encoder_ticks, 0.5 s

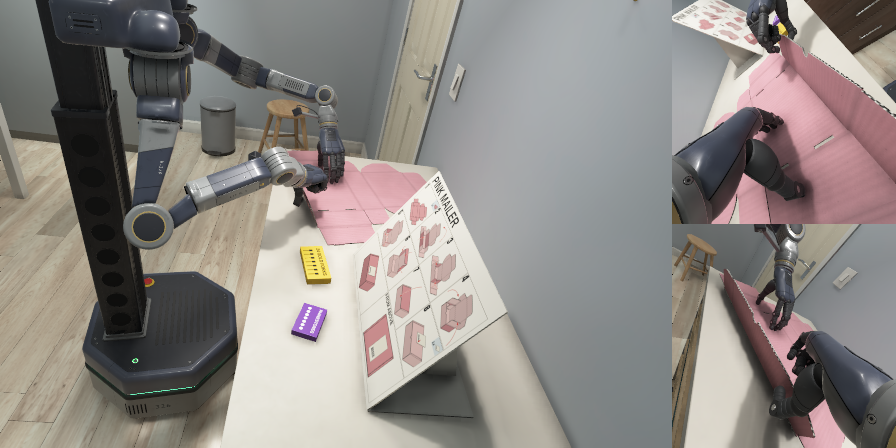R joints 94 32 -101 113 59 -55 -33, 432 -141 48, 23 22 -95, 67 67 31, 29, tips 16 16 107, 16 77 107, 6 43 74, -10 40 66, -22 39 60. L joints 31 62 -81 66 94 -65 -64, 528 64 15, 2 -2 -100, -3 100 -2, 96, tips 14 10 122, 21 -106 124, 4 -108 125, -13 -107 122, -28 -104 102. Torso joints 553. Base. Camera 178 -1123 660, 28 78 -56, 96 -24 15
3117,2409,898,3336,2723,1420,1671,29,16,16,107,16,77,107,6,43,74,-10,40,66,-22,39,60,2401,2752,1129,2796,3119,1304,1320,96,14,10,122,21,-106,124,4,-108,125,-13,-107,122,-28,-104,102,553,0,0,2048

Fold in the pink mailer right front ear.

2975,2518,1033,3196,2983,1405,1485,29,15,16,106,16,77,107,6,44,74,-10,40,67,-21,39,60,2385,2753,1115,2775,3110,1292,1314,86,12,8,123,21,-106,124,9,-91,128,-13,-107,122,-28,-104,102,552,0,0,2048
